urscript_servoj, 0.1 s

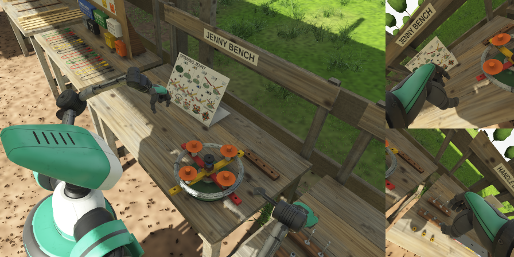R joints 112 76 -73 88 87 -81 6, 553 -443 284, 1 0 -100, 100 10 1, 50, tips 15 14 124, 21 79 126, 3 79 126, -13 80 122, -28 82 109. L joints 120 65 -77 108 79 -91 47, 528 268 307, 0 0 -100, -100 -9 0, 37, tips 15 -11 124, 15 -82 125, 6 -43 74, -10 -41 66, -21 -39 59. Torso joints 186. Base. Camera 52 -614 1081, 44 60 -67, 81 -59 0
servoj([1.9579, 1.3335, -1.2693, 1.5290, 1.5257, -1.4077, 0.0976]) # right
rq_move(122) # right
set_thumb([0.015, 0.014, 0.124]) # right
set_index([0.021, 0.079, 0.126]) # right
set_middle([0.003, 0.079, 0.126]) # right
set_ring([-0.013, 0.080, 0.122]) # right
set_little([-0.028, 0.082, 0.109]) # right
servoj([2.0936, 1.1330, -1.3393, 1.8858, 1.3828, -1.5875, 0.8147]) # left
rq_move(158) # left
set_thumb([0.015, -0.011, 0.124]) # left
set_index([0.015, -0.082, 0.125]) # left
set_middle([0.006, -0.043, 0.074]) # left
set_ring([-0.010, -0.041, 0.066]) # left
set_little([-0.021, -0.039, 0.059]) # left
set_torso([0.186])
set_base([0.000, 0.000, 0.0000])

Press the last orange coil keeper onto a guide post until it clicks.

halt
